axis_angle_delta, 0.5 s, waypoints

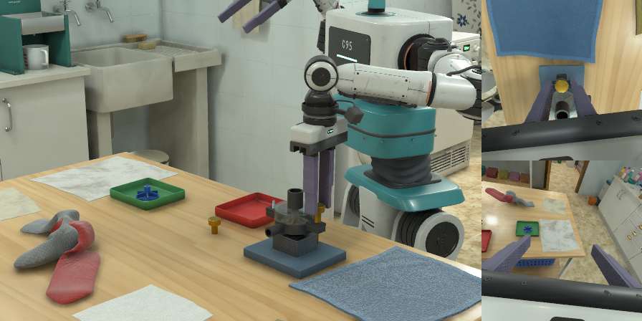R 300 -361 394, 84 7 -54, 14 -98 10, 128. L 437 412 134, 0 0 -100, 88 48 0, 37. Base. Camera 1131 1721 668, -36 -89 -29, -93 38 -1

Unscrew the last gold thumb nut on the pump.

right position: 0.0 0.0 0.0
left position: 0.0 0.0 -0.1; rotation: 0.00 0.00 -1.00 43.7
base: 0.0 0.0 0.0
